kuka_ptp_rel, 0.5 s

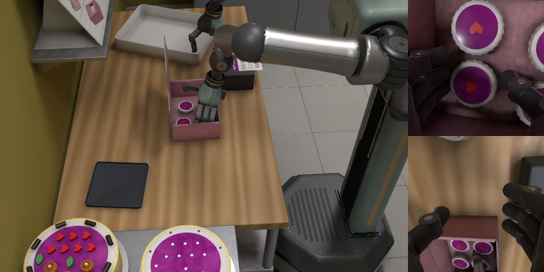R joints 114 49 -120 117 -68 -1 -24, 513 -257 951, 18 0 -98, -98 0 -18, 59, tips 0 -39 145, 23 37 146, 0 37 147, -23 38 146. L joints 100 -4 -123 89 -67 -9 -85, 548 -4 849, 32 16 -93, 4 -99 -16, 58, tips 0 38 146, 23 -37 147, 0 -38 147, -23 -38 147. Torso joints 735. Base. Camera 569 1154 1992, -2 -69 -73, -100 5 -2

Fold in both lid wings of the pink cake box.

R: GRIP(59.8)
L: PTP_REL {A1 2.75, A2 0.94, A3 2.00, A4 1.90, A5 -1.86, A6 1.83, A7 0.38}
L: GRIP(59.7)
